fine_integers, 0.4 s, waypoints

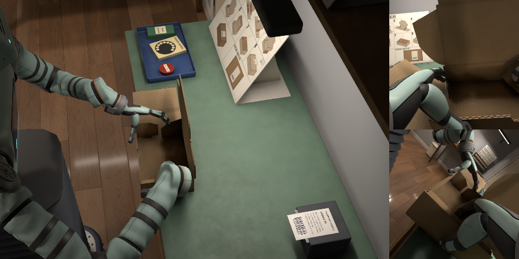R 483 -105 838, 1 9 -100, 7 99 9, 41, tips 13 15 104, 18 69 105, 3 69 105. L 457 75 853, 23 -60 -76, -95 -30 -4, 81, tips 13 24 95, 20 -103 94, 2 -106 95. Base. Camera 399 -1007 2095, 12 65 -75, 98 -19 -1
48290,-10511,83845,1119,31338,1393,4108,1312,1502,10444,1754,6864,10540,344,6875,10477,45694,7472,85341,21240,-15745,8101,8060,1349,2371,9480,2001,-10323,9435,183,-10572,9484,0,0,0

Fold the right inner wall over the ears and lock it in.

48497,-10792,83251,1016,31341,210,2923,1321,2061,10397,1755,6243,10541,346,6217,10478,45761,7423,85152,21212,-15751,8051,8060,1269,2175,9580,1813,-10257,9464,320,-10335,9586,-6,5,1
